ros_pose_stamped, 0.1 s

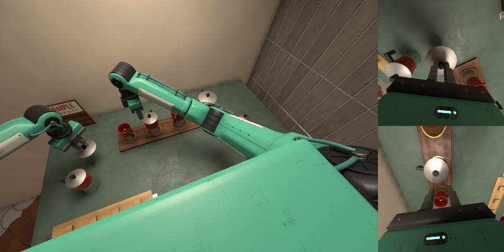R 608 35 197, 2 0 -100, -100 -8 -2, 35. L 563 309 138, 0 -1 -100, 76 -65 1, 16. Base. Camera 123 -23 719, 53 -21 -82, -36 -93 0
right_pose: {position: {x: 0.6076, y: 0.0350, z: 0.1972}, orientation: {x: -0.734, y: 0.679, z: -0.005, w: 0.006}}
right_gripper: {position: 0.0350}
left_pose: {position: {x: 0.5626, y: 0.3095, z: 0.1378}, orientation: {x: 0.909, y: 0.417, z: 0.001, w: 0.004}}
left_gripper: {position: 0.0160}
base: {forward: 0.0000, left: 0.0000, turn_left: 0.000}

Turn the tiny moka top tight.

right_pose: {position: {x: 0.5988, y: -0.0250, z: 0.2080}, orientation: {x: -0.749, y: 0.663, z: -0.001, w: 0.002}}
left_pose: {position: {x: 0.5672, y: 0.2567, z: 0.1641}, orientation: {x: 0.909, y: 0.417, z: 0.000, w: 0.004}}
left_gripper: {position: 0.0069}
base: {forward: 0.0001, left: 0.0002, turn_left: 0.000}
